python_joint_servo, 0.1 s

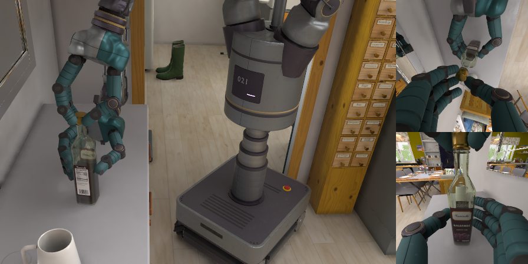R joints 23 76 18 81 122 40 -97, 997 -29 968, 80 56 -21, 57 -82 0, 56, tips 0 -42 231, 37 41 234, 0 42 235, -37 42 235. L joints -28 66 -31 54 6 44 -39, 1011 -14 1144, 42 -3 -91, -58 76 -29, 13, tips 0 20 230, 37 -20 234, 0 -20 234, -37 -12 231. Torso joints 228. Camera 1553 772 1649, -70 -51 -51, -62 78 7
right.servo_j([0.403, 1.332, 0.308, 1.409, 2.122, 0.697, -1.693])
right.gripper.move(0.056)
right.move_thumb(0.000, -0.042, 0.231)
right.move_index(0.037, 0.041, 0.234)
right.move_middle(0.000, 0.042, 0.235)
right.move_ring(-0.037, 0.042, 0.235)
left.servo_j([-0.485, 1.147, -0.534, 0.950, 0.097, 0.760, -0.672])
left.gripper.move(0.013)
left.move_thumb(0.000, 0.020, 0.230)
left.move_index(0.037, -0.020, 0.234)
left.move_middle(0.000, -0.020, 0.234)
left.move_ring(-0.037, -0.012, 0.231)
torso.move(0.228)

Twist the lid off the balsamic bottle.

right.servo_j([0.401, 1.332, 0.308, 1.408, 2.125, 0.694, -1.694])
right.gripper.move(0.041)
right.move_thumb(0.000, -0.023, 0.226)
right.move_index(0.037, 0.031, 0.232)
right.move_middle(0.000, 0.031, 0.232)
right.move_ring(-0.037, 0.030, 0.232)
left.servo_j([-0.545, 1.203, -0.637, 0.905, 0.093, 0.817, -0.444])
left.gripper.move(0.000)
left.move_thumb(0.000, 0.006, 0.224)
left.move_index(0.037, -0.010, 0.230)
left.move_middle(0.000, -0.008, 0.230)
left.move_ring(-0.037, -0.011, 0.231)
